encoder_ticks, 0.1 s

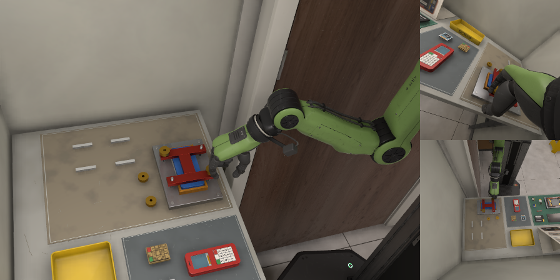R joints 1 -2 115 -79 -3, 479 -140 880, 0 0 -100, 100 5 0, 19, tips 15 22 124, 16 69 125, 7 43 74, -10 40 66. Torso joints 773. Base. Camera 670 476 1706, -15 -65 -74, -99 10 11
2064,2024,3352,1146,2010,19,15,22,124,16,69,125,7,43,74,-10,40,66,773,0,0,2048

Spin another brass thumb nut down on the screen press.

2085,2027,3328,1151,2012,22,15,22,124,16,74,125,7,43,75,-10,41,65,773,0,0,2048
